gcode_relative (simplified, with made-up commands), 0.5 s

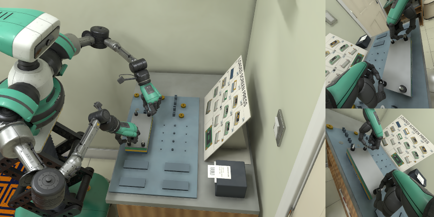R 422 -37 69, -1 0 -100, 87 50 -1, 5, tips 17 32 107, 18 60 108, 7 44 67, -10 41 60, -21 40 55. L 483 155 69, -1 0 -100, -64 76 0, 5, tips 18 -32 107, 19 -60 108, 6 -44 68, -10 -42 60, -21 -40 55. Base. Camera 680 -966 1080, -9 75 -66, 99 10 -2

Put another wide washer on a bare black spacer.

T1 G91 G1 X0.7 Y0.0 Z-7.7 A0.0 B0.0 C0.0 S1.2
T2 G91 G1 X-0.3 Y-0.1 Z-8.1 A0.0 B-0.2 C0.0 S0.6
